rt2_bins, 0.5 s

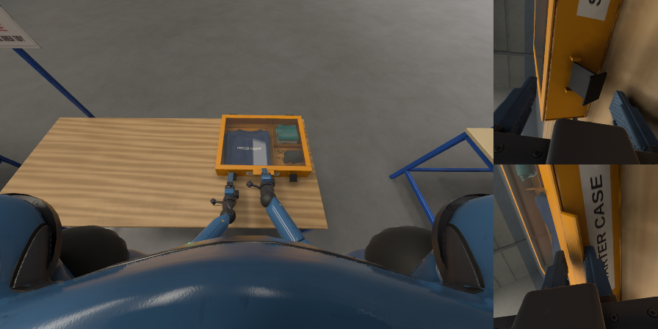R 525 -98 92, 87 0 -49, -49 0 -87, 24. L 484 87 64, 95 -1 -31, -31 0 -95, 91. Base. Head 0 60. Camera 96 0 926, 50 0 -87, 0 -100 0

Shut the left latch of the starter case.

0 129 128 127 128 128 128 191 130 128 127 129 126 128 7 128 128 128 128 128
